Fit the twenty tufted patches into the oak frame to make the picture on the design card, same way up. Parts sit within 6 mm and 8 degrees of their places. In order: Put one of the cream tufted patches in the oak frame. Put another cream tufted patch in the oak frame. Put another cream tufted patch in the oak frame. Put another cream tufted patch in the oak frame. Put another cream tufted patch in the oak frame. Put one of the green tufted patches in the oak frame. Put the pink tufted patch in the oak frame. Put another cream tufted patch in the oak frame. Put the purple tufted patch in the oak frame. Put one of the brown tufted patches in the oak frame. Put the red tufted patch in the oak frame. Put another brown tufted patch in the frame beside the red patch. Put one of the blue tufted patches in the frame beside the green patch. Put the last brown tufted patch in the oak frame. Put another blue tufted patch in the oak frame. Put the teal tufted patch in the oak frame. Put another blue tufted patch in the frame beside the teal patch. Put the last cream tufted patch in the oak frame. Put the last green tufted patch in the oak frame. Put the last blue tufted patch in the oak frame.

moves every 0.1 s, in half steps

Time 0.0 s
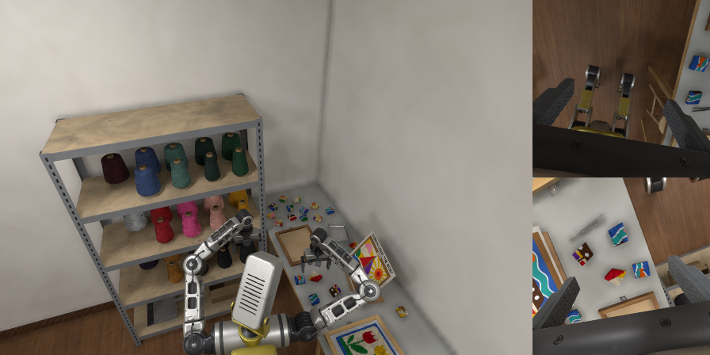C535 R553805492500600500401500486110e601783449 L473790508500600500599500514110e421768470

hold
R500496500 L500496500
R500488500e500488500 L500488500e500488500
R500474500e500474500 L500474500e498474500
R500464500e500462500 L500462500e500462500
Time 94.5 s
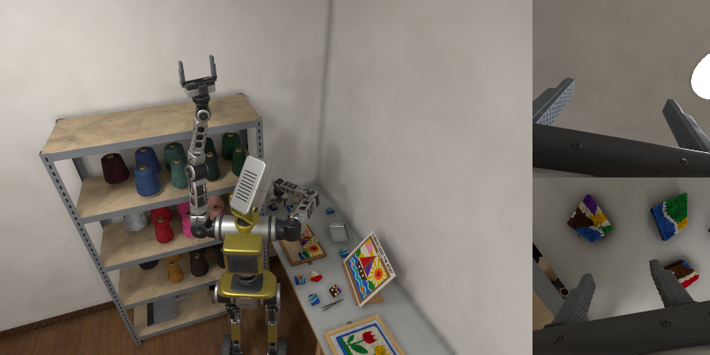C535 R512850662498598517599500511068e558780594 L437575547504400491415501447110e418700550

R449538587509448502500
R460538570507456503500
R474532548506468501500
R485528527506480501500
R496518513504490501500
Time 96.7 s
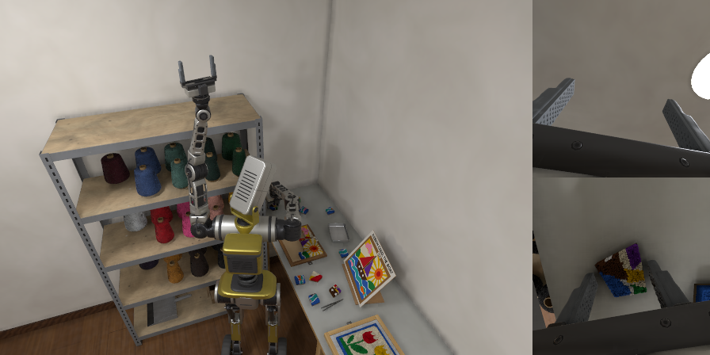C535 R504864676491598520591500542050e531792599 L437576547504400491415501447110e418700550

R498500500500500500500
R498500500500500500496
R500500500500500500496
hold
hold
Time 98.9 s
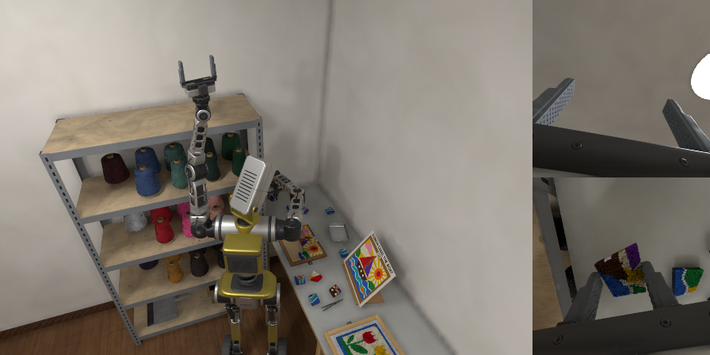C535 R504843676491598520591500542050e539781600 L437576547504400491415501447110e418700550

B500500484
B500500473
B500500462
R502500500 B500500452
B500500444
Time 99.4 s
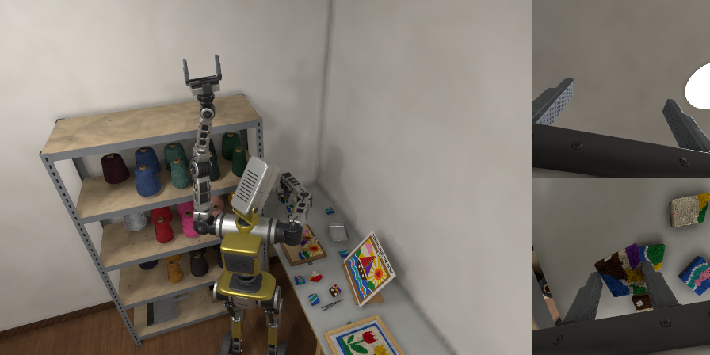C535 R526843669494598521596500529050e549781591 L441576552503400491409501459110e422700556

R502500500 B500500437
R502500500500502500500 B500500431
B500500427
L502500500 B500500425
B500500424
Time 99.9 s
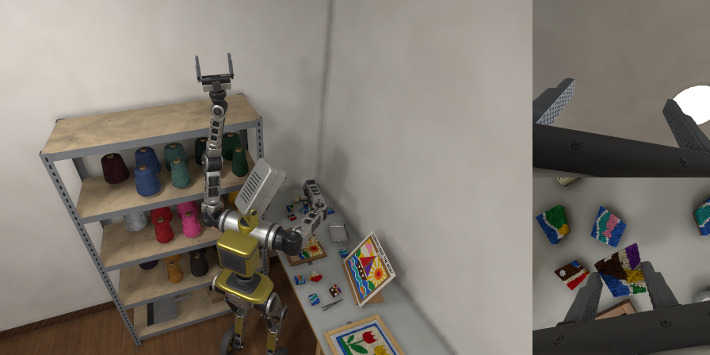C535 R565843649500598522600500501050e566781568 L452576558500400490401501486110e434700568

B500500425
B500500427
B500500432
B500500438
B500500445
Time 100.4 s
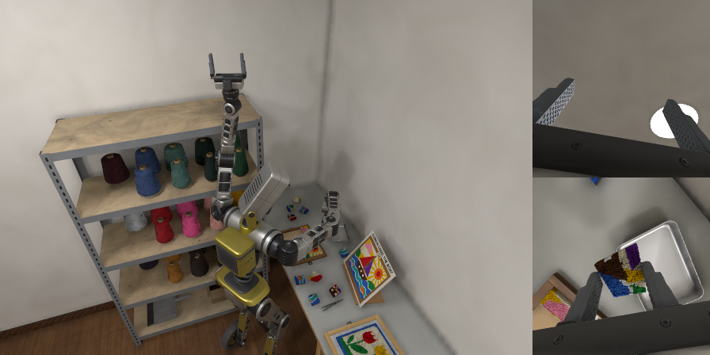C535 R596843619506598522597500475050e576781540 L463576562498400491401501512110e449700576

B500500454
B500500464
R498500502 B500500474
B500500485
R496500503500498500500 L498500502
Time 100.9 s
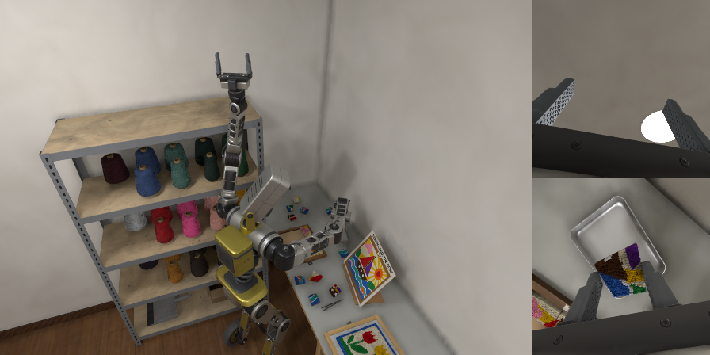C535 R606843606508598521594500465050e577781527 L468576562497400491403501523110e457700578

hold
hold
hold
hold
R478504490500494500500
R451508477500488500500
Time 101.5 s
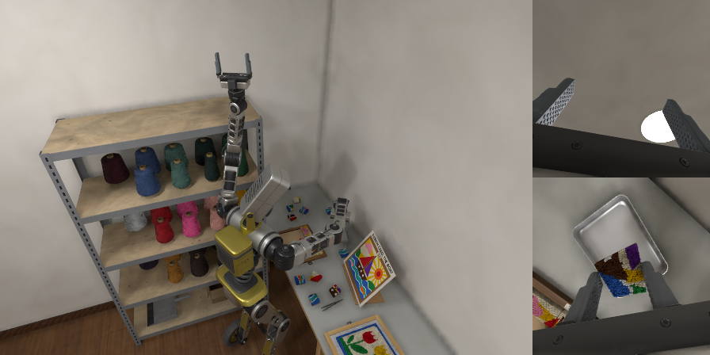C535 R604843605507598521595500467050e579781525 L468576563497400491403501523110e456700578

R424514463500482500500
R404518453500478500500
R393518449500474502500
R391516449498474502500
R393510449498474502500
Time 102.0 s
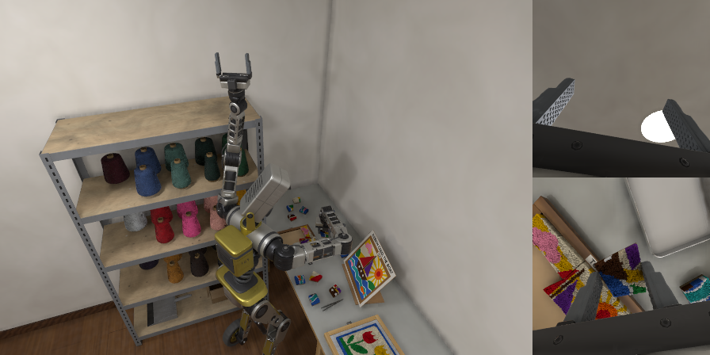C535 R578847593503597523599500488050e586781510 L468576562497400491403501523110e456700578

R393504449498474500500
R391502449498474500500
R393502451500476500500
R408514456500478502500e500504500
R428526463498480502500
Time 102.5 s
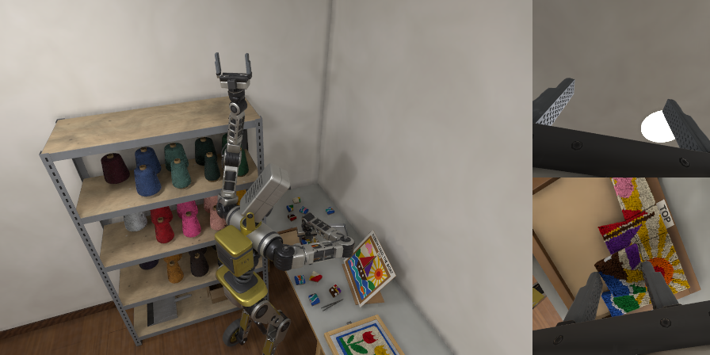C535 R549849579498597523599500511050e588782506 L468576563497400491403501523110e456700578

R451530477498486500500
R472526489500492500500
R489514496
R498504498500498500500
hold
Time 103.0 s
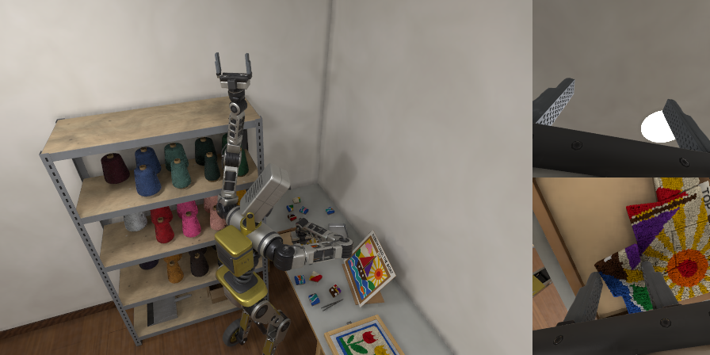C535 R542854576496597522598500519050e587785508 L468576562497400491403501523110e456700578

hold
R500512500500500502500
R500524500
R500524500
R500516502502500498500
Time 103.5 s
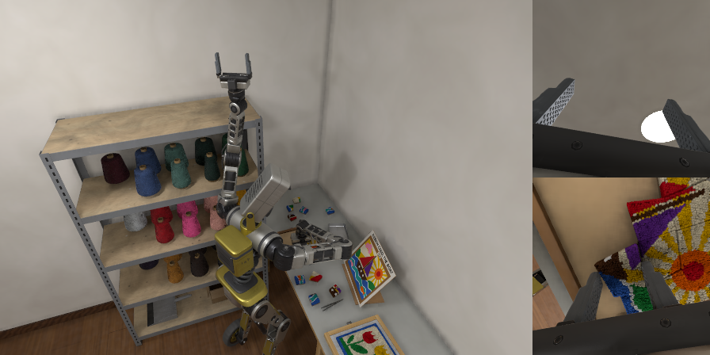C535 R542858576495597522598501519050e586787507 L468576562497400491403501523110e456700578

R502512498503500485500
R501510494505500475500
R502506498506500479500
R500504500504500487500
hold
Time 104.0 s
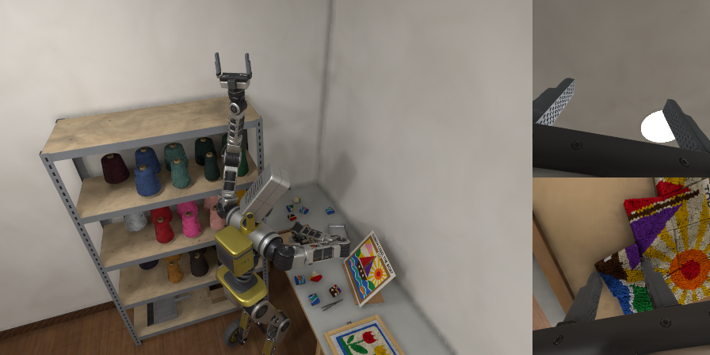C535 R542861575510596526597485519050e585788511 L468576562497400491403501523110e456700578

hold
hold
R500500500500500500515
R500500500500500500510
hold
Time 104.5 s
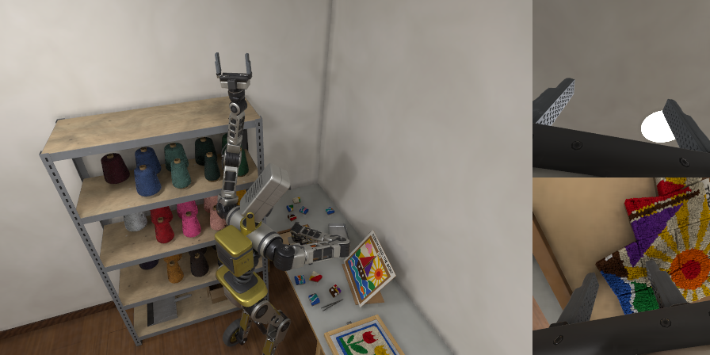C535 R542861575511596526597484519060e585788511 L468576562497400491403501523110e456700578

hold
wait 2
R496482499495500517500
R493462495492502532512
R501454486494510521500
R515456469493518507500
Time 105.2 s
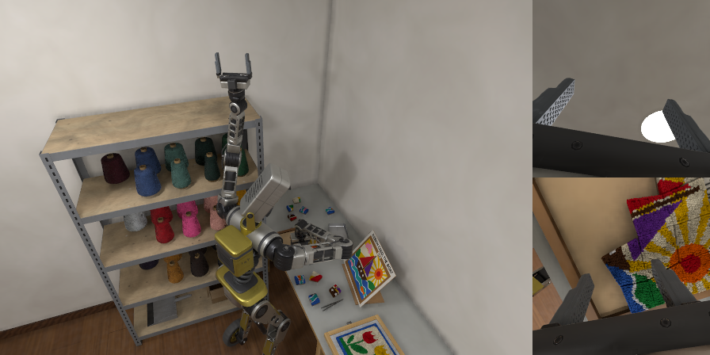C535 R542854574497597522599499516072e587785506 L468576562497400491403501523110e456700578

R527464438490528502500e517470450
R540474411488536500500e519472429
R546490398486540501500
R548504396486542501500
R546520396486542501500
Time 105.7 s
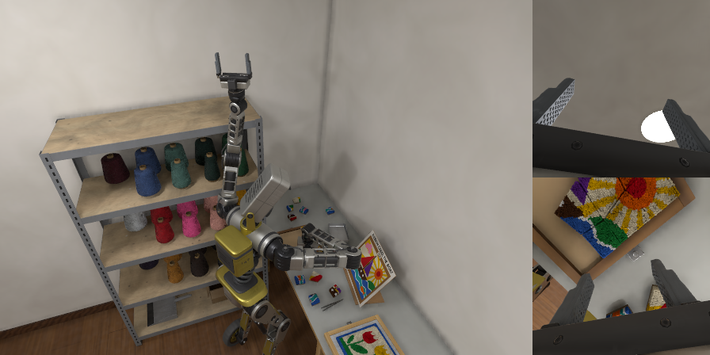C535 R552849550502599512598500482072e591780485 L468576562497400491403501523110e456701577

R542534399486540503500
R538538411487534505500
R532536429489530504500e488502435
R520530454492522501500e491500461
R509524474496514501500
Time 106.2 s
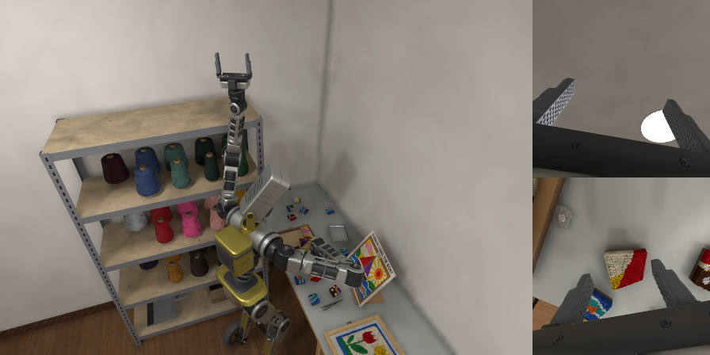C535 R561858529501600501588500453072e588781465 L468576562497400491403501523110e456700579

R504514489
hold
hold
R500500500
R500502500500500500496
R500512498498500502500
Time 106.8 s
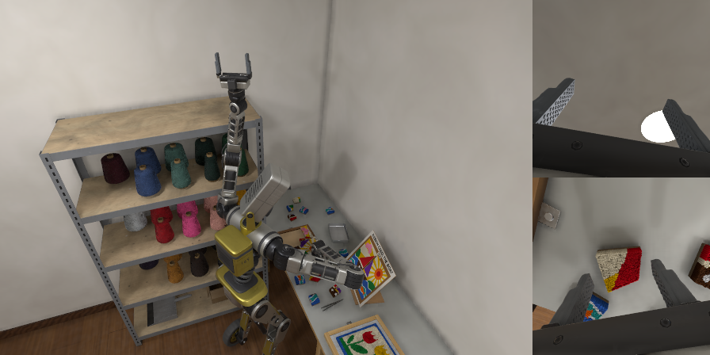C535 R562860527500600500587500450068e588782464 L468576562497400491403501523110e456700579

R500520498
R498518500
R498512500
R500506500
hold
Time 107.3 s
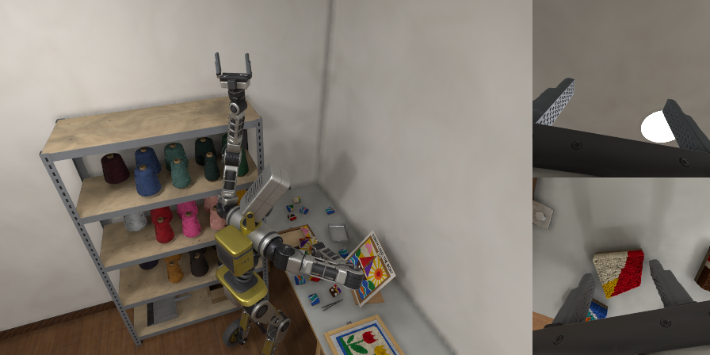C535 R562864527499600500587500450068e588784465 L468576562497400491403501523110e456700579

hold
R500500500500500500482
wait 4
R500500500500500500495
hold
hold
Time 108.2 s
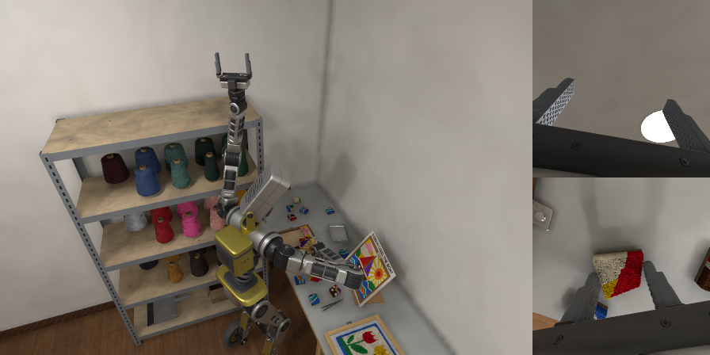C535 R562864527499600500587500450053e588784465 L468576562497400491403501523110e456700579

R500470500
R500442502
R497442515500506500500
R492454534500514500500
R486464566500520500500e517488572
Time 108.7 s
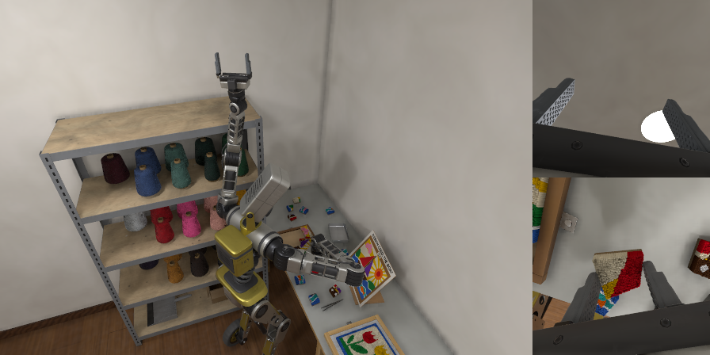C535 R561851533499600500583500444053e589780466 L468576562497400491403501523110e456700579

R481472593500526500500
R479484606500528500500
R478496610500528500500
R476500610500528500500
R476500610502530500500
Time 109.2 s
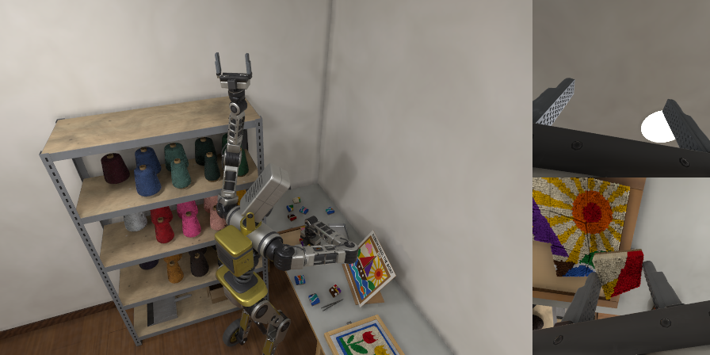C535 R555848562499600499565500424053e590781497 L468576562497400491403501523110e456700578

R476500612502530498500e471504605
R476500612502528500500
R478500612502528500500
R479502608502528500500
R481512595502526500500
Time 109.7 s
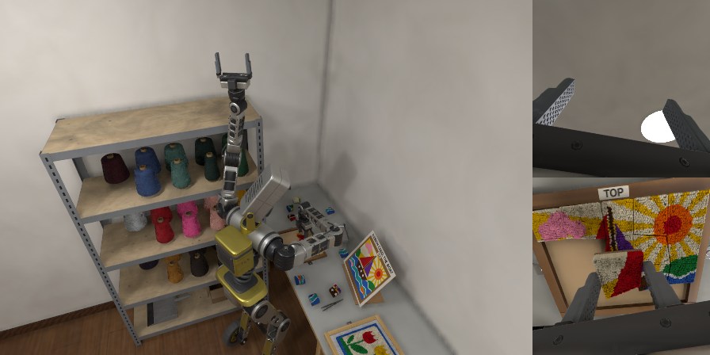C535 R548848593499600499542500409053e578783525 L468576563497400491403501523110e456700578

R486524576502522498500
R493528550502514498500
R497524529502508500500
R500514512502504500500
hold
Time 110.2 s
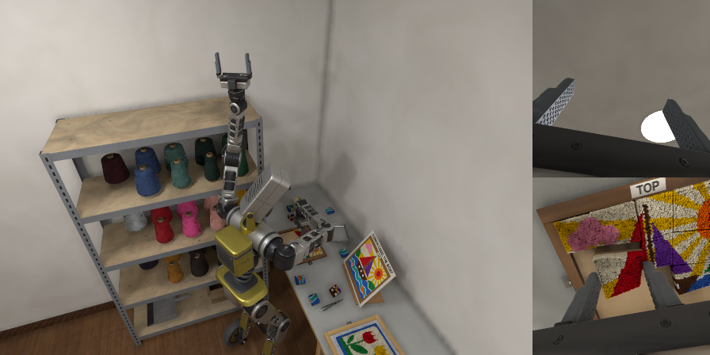C535 R546854603500600500532500405053e569787536 L468576562497400491403501523110e456700578

hold
hold
R502502500
R502508500
R502522500500502500500
R502526500
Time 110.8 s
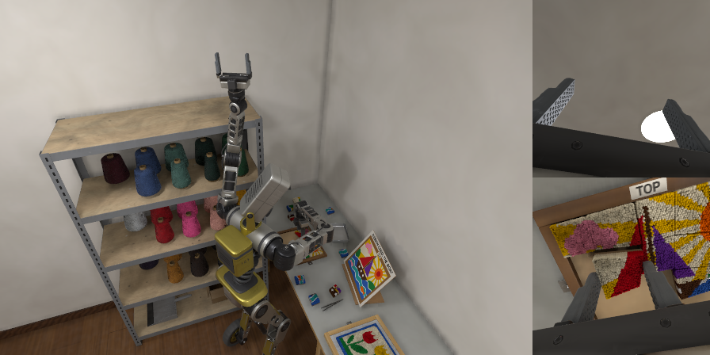C535 R546857603500600500531500405053e569788535 L468576562497400491403501523110e456700578

R500520500
R502514500496500499500
R504514499487500494500
R504512499483500495500
R502508500489500496500
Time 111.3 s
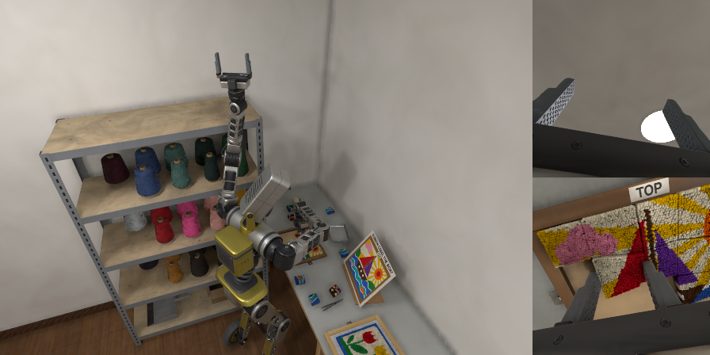C535 R547861603502600491531491405053e564790539 L468576563497400491403501523110e456700578

R500504500495500497500
hold
hold
hold
R502502498500500500515
R502502500500500500510
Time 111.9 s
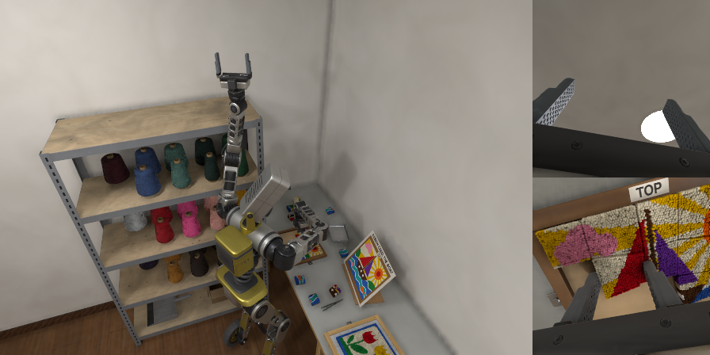C535 R547861602503599490531490406067e563790540 L468576562497400491403501523110e456700578

R500500500
hold
hold
hold
R501480504511500504500
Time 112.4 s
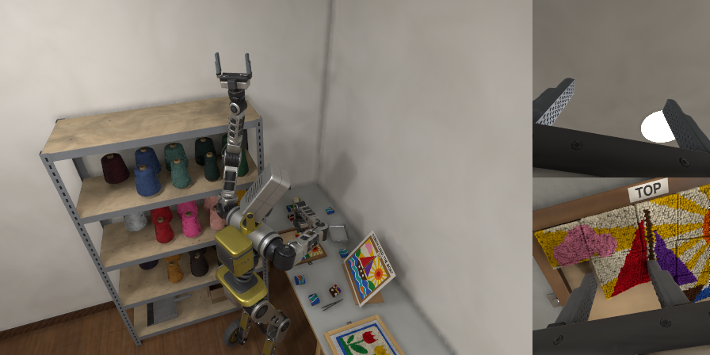C535 R547861603503600491531491406063e563790540 L468576563497400491403501523110e456700578

R499460504520500507500
R504454489515498505500
R512456467505496503500
R525464436500494500500
R536474410500492500500
